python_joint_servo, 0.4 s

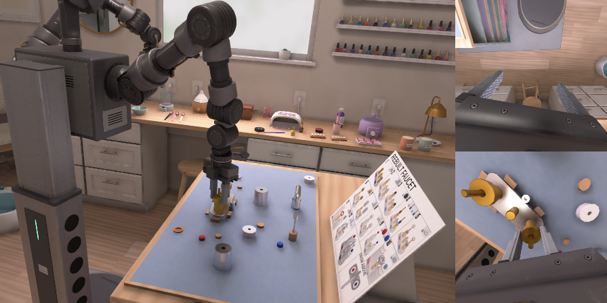R joints 19 131 -100 131 -11 -1 -77, 34 -594 77, 0 1 -100, -33 -94 -1, 36. L joints 147 -10 -132 99 -28 48 -156, 456 -20 299, 0 0 -100, 0 100 0, 110. Torso joints 787. Base. Camera -862 -1024 619, 85 39 -36, 44 -90 6
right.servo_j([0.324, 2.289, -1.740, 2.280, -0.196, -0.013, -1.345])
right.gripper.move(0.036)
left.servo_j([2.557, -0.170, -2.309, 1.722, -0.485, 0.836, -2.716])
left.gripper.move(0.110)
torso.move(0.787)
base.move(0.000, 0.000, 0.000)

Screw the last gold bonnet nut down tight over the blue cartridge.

right.servo_j([0.329, 2.289, -1.732, 2.283, -0.208, -0.022, -0.448])
right.gripper.move(0.027)
left.servo_j([2.556, -0.172, -2.310, 1.719, -0.485, 0.837, -2.717])
